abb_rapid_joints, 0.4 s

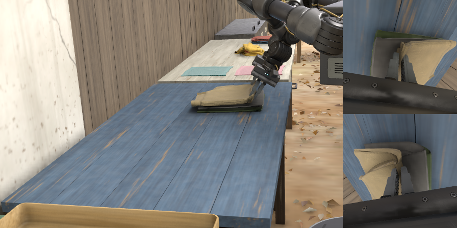R joints 107 32 -124 124 -46 -29 60, 535 -178 67, 48 20 -85, -79 -32 -53, 7. L joints 113 -19 -121 115 -75 -10 153, 453 18 67, 49 20 -85, 79 32 53, 7. Torso joints 642. Base. Camera -374 1868 580, 54 -80 -27, -84 -54 -7
T_ROB_R: MoveAbsJ [107.4,32.5,-124.2,123.9,-46.4,-29.1,60.3], vmax, fine, tool0;
T_ROB_R: g_MoveTo 7.4;
T_ROB_L: MoveAbsJ [112.6,-19.0,-120.6,114.9,-75.4,-10.0,153.5], vmax, fine, tool0;
T_ROB_L: g_MoveTo 7.4;
Set_torso [642.4];
Set_base [0.0,0.0,0.0];

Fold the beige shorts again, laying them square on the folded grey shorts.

T_ROB_R: MoveAbsJ [106.7,32.4,-124.6,124.6,-46.7,-30.2,60.6], vmax, fine, tool0;
T_ROB_R: g_MoveTo 5.4;
T_ROB_L: MoveAbsJ [112.4,-20.1,-121.6,114.7,-74.3,-9.7,154.7], vmax, fine, tool0;
T_ROB_L: g_MoveTo 5.1;
Set_torso [641.0];
